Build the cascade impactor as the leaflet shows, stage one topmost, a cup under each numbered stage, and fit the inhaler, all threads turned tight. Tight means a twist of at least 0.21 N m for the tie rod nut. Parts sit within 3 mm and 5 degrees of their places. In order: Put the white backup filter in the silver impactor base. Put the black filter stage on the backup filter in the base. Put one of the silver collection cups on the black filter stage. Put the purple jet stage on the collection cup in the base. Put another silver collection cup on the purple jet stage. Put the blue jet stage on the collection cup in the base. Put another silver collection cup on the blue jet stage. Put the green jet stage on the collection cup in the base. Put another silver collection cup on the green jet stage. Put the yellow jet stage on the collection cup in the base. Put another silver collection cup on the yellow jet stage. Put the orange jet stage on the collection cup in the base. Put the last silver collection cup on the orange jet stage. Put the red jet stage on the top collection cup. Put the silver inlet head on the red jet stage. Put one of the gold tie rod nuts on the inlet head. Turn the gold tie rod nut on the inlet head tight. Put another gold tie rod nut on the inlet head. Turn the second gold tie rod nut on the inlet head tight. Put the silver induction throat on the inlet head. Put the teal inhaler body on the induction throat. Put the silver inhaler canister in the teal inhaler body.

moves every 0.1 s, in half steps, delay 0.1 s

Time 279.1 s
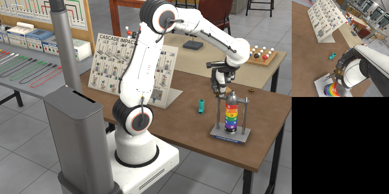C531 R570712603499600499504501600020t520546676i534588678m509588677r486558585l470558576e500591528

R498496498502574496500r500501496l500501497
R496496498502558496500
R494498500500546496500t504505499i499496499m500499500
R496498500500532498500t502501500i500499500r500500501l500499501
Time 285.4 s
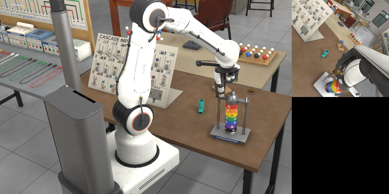C531 R571712603500600500520500598020t514546676i535590679m508585677r486561579l469560572e496589526

Rt501499500i500502500m500502500
Rt502496500i500504500m500505500r500500501l500500501
Rt505494500i500503499m500507500r500496504l500499502
Rt506494500i499501499m500507500r500497509l501497507
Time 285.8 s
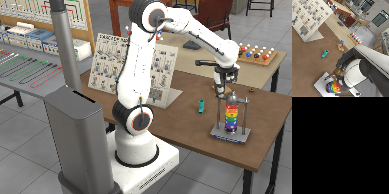C531 R570712603500600500520500598026t515543676i535593679m508588677r486560580l469560573e496589526

R498498498500494498500t504498501m500504501r500498507l502495507
R500498498500466498500t502500501i499499500m500500501r500500504l501498507
R500498498500442500500t501503500i500497500m500498500r500500507l501499506
R502502498500442502500t501505499r500500506
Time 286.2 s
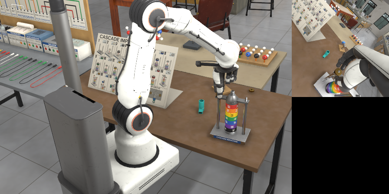C531 R570712603501600500503500600032t520540677i534593678m508593678r486557588l470555581e501591528

R500502500500454502500t502514497i499493499m500494498r500500501l501501500
R500502498500460502500t501502500i500499500m500499500r500500501l500500501
R500500498500466502500t501508498i499496499m500496499r500500498l500501498
R500500500500480502500t501510497i499495498m500497499r500500496l500500496
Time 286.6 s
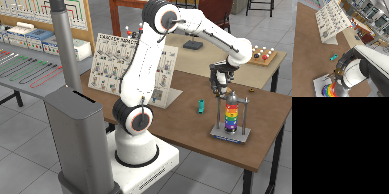C531 R571712603501600500466500594023t522545676i534590678m508589677r486557592l470556583e509594531

Rt500508498m500497499l501501496
Rt500505499i500496499r500500496l501501496
Rt500509498i499494499m500497499r500501496l501501497
Rt501520494i499489497m500492497r500501496l500501497
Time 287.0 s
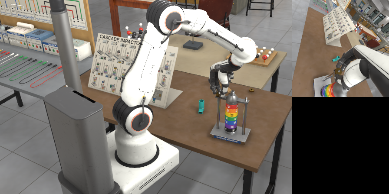C531 R571713603500600500464500593021t522546676i534590678m508588677r486557587l470557579e510595532

Rt502529489i498484495m500488495r499501496l500501497
Rt503530489r499501496l500501497
Rt503531488i497483494m499487495l500501497
Rt503532488i497482494r500502497
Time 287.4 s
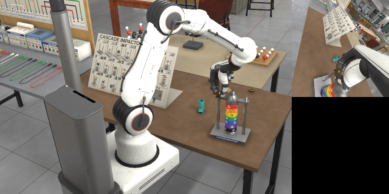C531 R571713603500600500464500593018t522548675i534589678m509586676r486558582l469558575e510595532

Rl500501498
R498498500500506500500
R498498500500530500500r499502499
R498498500500556500500
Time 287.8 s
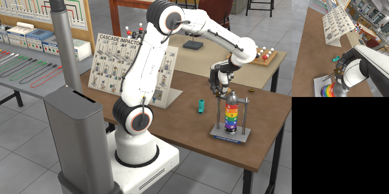C531 R571713603500600500469500595018t521547676i534588677m508585676r486560580l469559572e508594531

R498498498500566498500
R498498500500568498500t508533487m500486494
R496498500502568498500
R496498500502564498500t512532488m500488495
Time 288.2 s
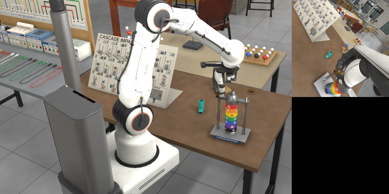C531 R571713603499600500517500599016t514548675i535586677m508585676r485561580l469559572e496589526

R498498500500536498500t515532488
R498498500500512496500
R500498500t518531488
hold
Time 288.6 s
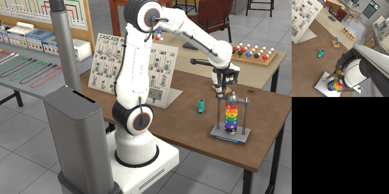C531 R570713603500600501538499592016t515548675i535586677m508586677r485561580l469559572e492588524

R502498500500506500500t513530489i496486495m500488494
R502498500500522500500
R500498500500532500500
R502498500500522498500
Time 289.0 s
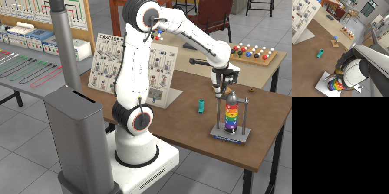C531 R570713603500600501546500589017t519548675i535585677m508587677r485561580l469559572e490588523

Rt513532488i496485495m500485494
hold
R504498498500504500500t513533487
hold
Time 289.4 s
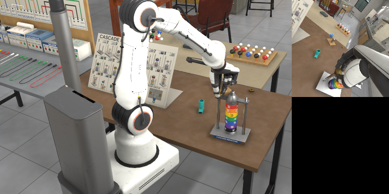C531 R570713603500600501551499586017t518548675i535585677m509587677r485561580l469559572e489588523

hold
R504496498t510523492i497490496m499489495
R504494498t503507498i499497499m500497499
R504492498t500499500i500501500m500501500
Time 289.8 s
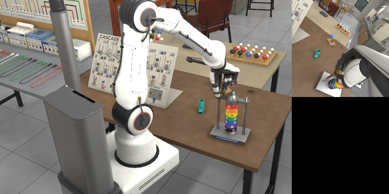C531 R570712603500600501552500586018t518547675i535586677m508588677r485561580l469559572e489588523

R504488500t500499500i500501500
R502468500t500499500i500501500m500502500
R502454502t500499500i500502500m500503500
R511462521498502500500t501496500i499504500m500504500r500499502l500499502
